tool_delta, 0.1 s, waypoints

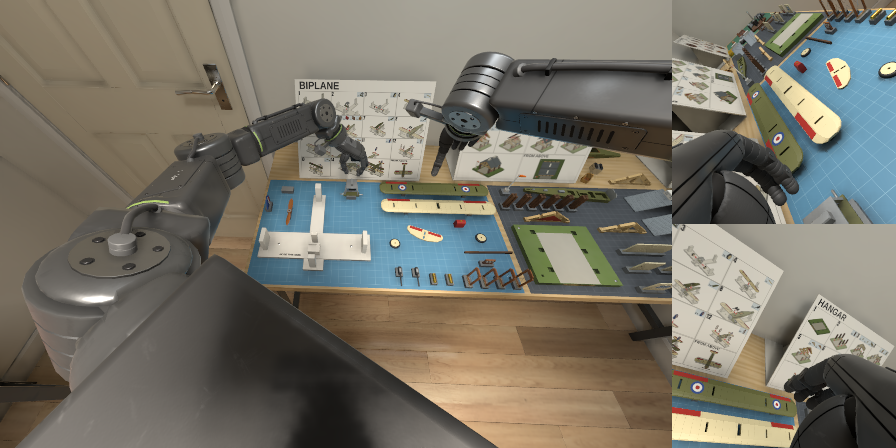R 222 342 393, 0 100 0, 54 0 84, 81, tips 13 -10 103, 18 89 104, 3 90 105, -11 90 102, -24 88 86. L 51 532 547, 0 100 0, -100 0 3, 23, tips 12 -22 104, 20 -57 105, 5 -57 105, -8 -34 56, -18 -33 50. Base. Head 32 56. Camera 1430, 0 83 55, 100 0 0

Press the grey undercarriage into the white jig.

R500500500500500500500 L500499504501500501501t500500500i500500500m500500500r500500500l500500500 B500500500
